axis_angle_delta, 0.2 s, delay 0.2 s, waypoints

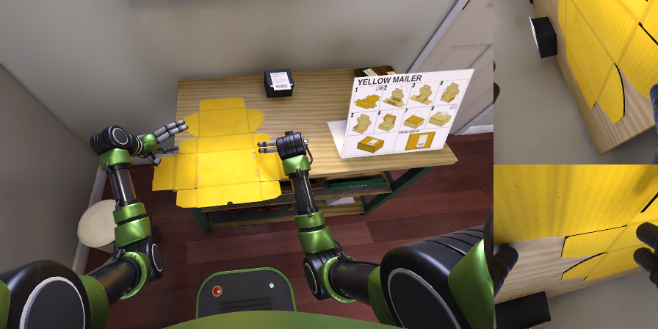R 614 -157 30, 55 35 -76, -27 93 24, 100, tips 0 -60 146, 12 58 146, -12 58 146. L 631 198 96, 50 -79 -36, 1 42 -91, 126, tips 0 75 146, 12 -74 147, -12 -74 147. Base. Head -5 59. Camera 101 -6 759, 51 -5 -86, -9 -100 0

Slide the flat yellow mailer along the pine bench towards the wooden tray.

right position: 0.0 0.0 -0.1; rotation: 0.85 0.35 -0.39 1.1; gripper: 9.9; thumb: 0.0 0.2 0.1; index: 0.0 0.0 0.0; middle: 0.0 0.0 0.0
left position: 0.0 1.5 -0.6; rotation: -0.92 0.38 -0.01 4.4; thumb: 0.0 -0.1 0.1; index: 0.0 0.0 0.0; middle: 0.0 0.0 0.0
base: 0.0 0.0 0.0
head: 0.5 0.0
